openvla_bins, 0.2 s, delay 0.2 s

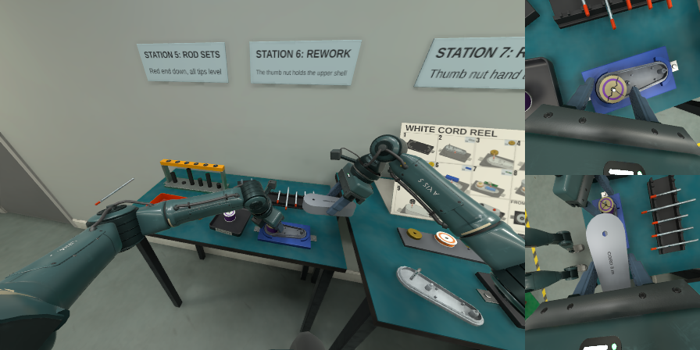R 203 87 524, -43 71 56, 19 -53 82, 52. L 35 171 619, 29 57 77, 75 37 -55, 64. Base. Camera 530, 0 -84 -55

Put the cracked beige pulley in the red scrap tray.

128 128 128 128 128 128 116 128 128 128 128 128 128 55 128 128 128
